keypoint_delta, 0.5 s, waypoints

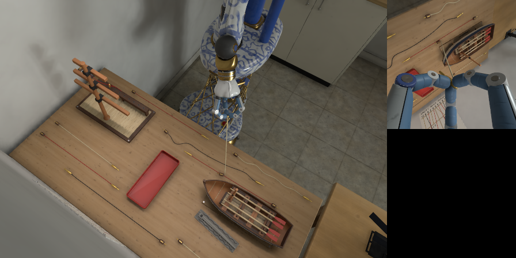R 171 851 502, 12 82 -56, 4 -57 -82, 6, tips 0 -11 130, 11 4 131, -10 4 131. Base. Camera 1152, 5 88 47, 100 -6 0

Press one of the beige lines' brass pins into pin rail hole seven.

R391496577501497497500504507t500500500i495498497m506499497
